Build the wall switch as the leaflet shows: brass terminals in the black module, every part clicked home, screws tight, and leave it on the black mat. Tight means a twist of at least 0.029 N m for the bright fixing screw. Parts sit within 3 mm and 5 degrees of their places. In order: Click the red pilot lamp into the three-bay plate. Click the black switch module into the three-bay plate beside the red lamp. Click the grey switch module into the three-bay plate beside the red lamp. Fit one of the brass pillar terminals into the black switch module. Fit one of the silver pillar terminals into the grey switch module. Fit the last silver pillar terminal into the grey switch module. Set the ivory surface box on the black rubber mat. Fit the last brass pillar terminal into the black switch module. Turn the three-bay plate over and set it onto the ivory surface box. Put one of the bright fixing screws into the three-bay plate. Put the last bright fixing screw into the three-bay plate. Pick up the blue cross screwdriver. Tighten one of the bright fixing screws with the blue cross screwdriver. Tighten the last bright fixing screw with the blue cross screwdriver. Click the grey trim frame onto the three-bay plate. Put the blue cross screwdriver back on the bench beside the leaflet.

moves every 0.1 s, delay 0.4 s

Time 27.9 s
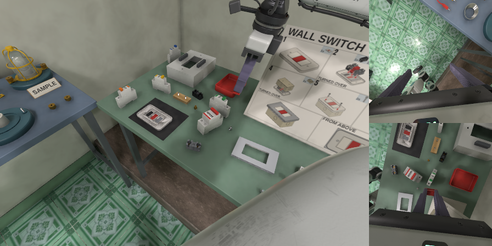C548 R542583361489599506548500588023e608525311 L383574253500600500494500600128e374527182 E471548

hold
hold
hold
hold
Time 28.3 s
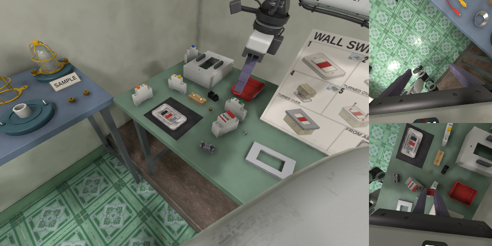C548 R543583361489599506548500588023e609525311 L383574254500600500494500600128e374527182 E471548

hold
R485501500500502500500
R469503499500503500500
R454505499500505500500
R446505499500506500500
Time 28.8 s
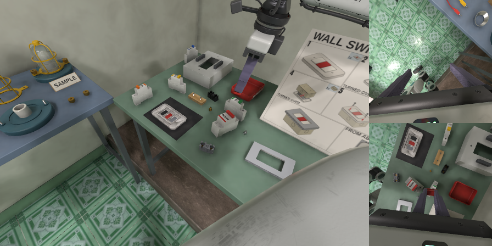C548 R543583361489599506548500588023e609525311 L384574254500600500494500600128e374527182 E471548

R441506499500506500500e456484524
R439506499500506501500e452486522
R439506499500507501500e450490519
R441507499501507501500e448494516
